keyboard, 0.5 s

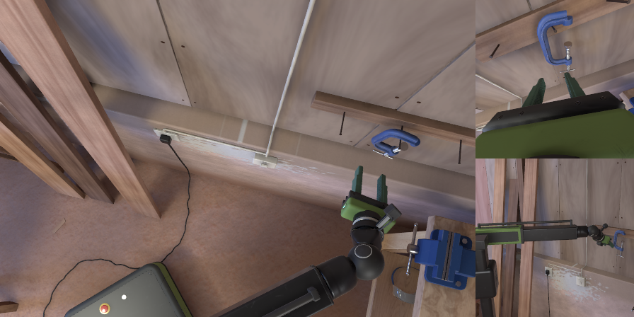R 326 1033 167, 26 57 78, 93 6 -36, 47. Camera 1314, 0 98 20, 100 0 0

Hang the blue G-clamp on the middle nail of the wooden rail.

esc
